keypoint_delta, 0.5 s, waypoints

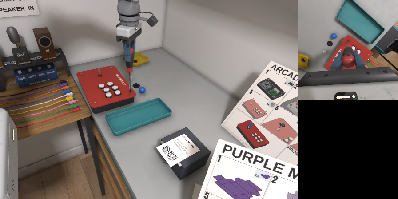R -55 326 653, 0 100 1, -35 1 -94, 31. Base. Camera 554, 4 63 77, 100 -6 0

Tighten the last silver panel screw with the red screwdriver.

R500507498519499473482499528 B500500500
